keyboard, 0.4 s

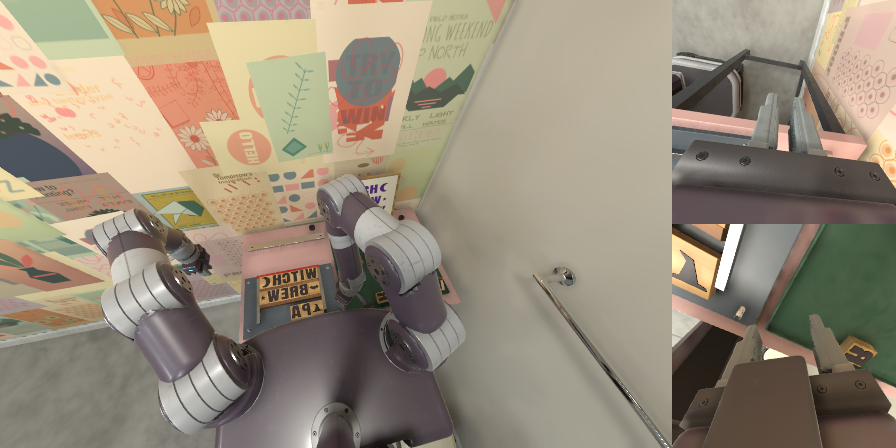R 45 832 254, -1 100 0, 63 0 78, 58. L -503 820 360, 0 100 0, -21 0 98, 17. Base. Head -12 54. Camera 903, 0 81 58, 100 0 0

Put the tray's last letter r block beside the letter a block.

R> d103 r1 w18 e27
